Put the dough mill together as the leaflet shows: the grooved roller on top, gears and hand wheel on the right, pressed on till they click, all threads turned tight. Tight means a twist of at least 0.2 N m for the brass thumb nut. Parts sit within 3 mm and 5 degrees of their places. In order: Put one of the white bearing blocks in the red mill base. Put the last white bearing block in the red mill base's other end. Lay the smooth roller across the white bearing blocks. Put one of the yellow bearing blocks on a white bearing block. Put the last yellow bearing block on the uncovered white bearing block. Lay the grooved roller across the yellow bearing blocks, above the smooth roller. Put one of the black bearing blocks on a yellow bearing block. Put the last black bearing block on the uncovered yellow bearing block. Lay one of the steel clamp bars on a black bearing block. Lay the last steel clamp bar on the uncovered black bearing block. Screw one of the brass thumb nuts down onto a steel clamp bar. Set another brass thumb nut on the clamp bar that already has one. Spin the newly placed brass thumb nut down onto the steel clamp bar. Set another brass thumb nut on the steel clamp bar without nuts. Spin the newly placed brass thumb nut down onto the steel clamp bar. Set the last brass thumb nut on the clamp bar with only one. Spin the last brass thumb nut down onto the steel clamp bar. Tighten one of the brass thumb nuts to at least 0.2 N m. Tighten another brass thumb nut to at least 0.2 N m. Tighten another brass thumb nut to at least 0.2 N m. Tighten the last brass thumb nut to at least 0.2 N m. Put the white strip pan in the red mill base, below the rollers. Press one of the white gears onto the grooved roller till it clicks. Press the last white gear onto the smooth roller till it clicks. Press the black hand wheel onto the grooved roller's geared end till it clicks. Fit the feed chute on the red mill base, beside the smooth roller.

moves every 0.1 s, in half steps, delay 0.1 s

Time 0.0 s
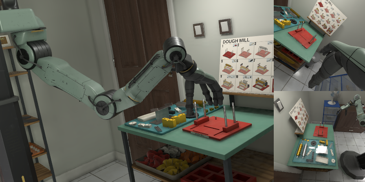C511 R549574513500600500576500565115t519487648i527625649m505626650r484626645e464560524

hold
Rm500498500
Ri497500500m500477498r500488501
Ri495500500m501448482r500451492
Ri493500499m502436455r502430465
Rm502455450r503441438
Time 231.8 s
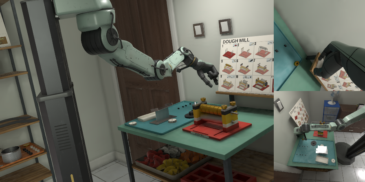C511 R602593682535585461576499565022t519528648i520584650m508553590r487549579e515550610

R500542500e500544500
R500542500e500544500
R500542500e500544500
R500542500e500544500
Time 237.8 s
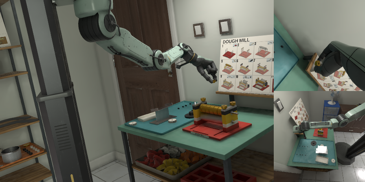C511 R603582682536585461576498565010t520536648i521576650m508554576r486552568e515532610

R500466500e500460500
R500476498e500464500
R500488498e500480500
hold
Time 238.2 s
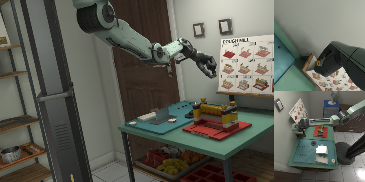C511 R603577682536585461576498565010t520536648i521576650m508554576r486552568e515525610

hold
hold
hold
R489500487500496500500
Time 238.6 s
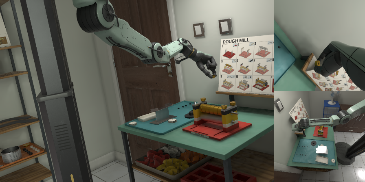C511 R603577682536585461576498565010t520536648i521576650m508554576r486552568e515525610

R481504472500490500500
R478508461500488500500
R475506457500486500500
R471506453500486500500
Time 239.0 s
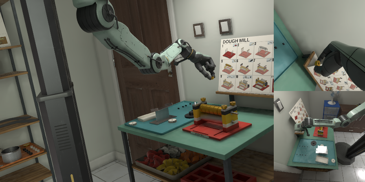C511 R598578675539585464570497571010t520536648i521576650m508554576r486552568e510541601

R469508450498484500500
R466510446498482502500
R461510437500480502500
R459510431500480500500
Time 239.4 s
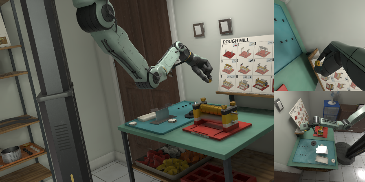C511 R591580664544585470560497580010t520536648i521576650m508554576r486552568e503556587

R455514420498476500500
R447516414498472500500
R446516409498472502500
R444516409498472502500
